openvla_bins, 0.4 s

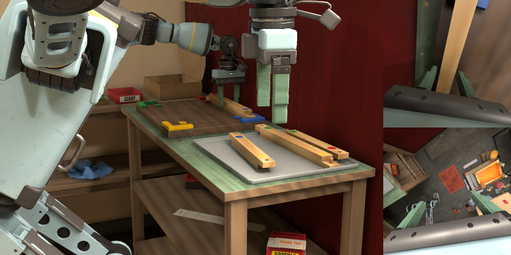R 124 -33 793, 2 97 25, 6 25 -97, 110. L 135 -93 1846, 3 97 22, -94 10 -31, 48. Base. Camera 428, -2 -97 -25

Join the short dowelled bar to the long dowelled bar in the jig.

128 128 128 128 128 128 255 127 94 117 128 133 129 112 128 128 128
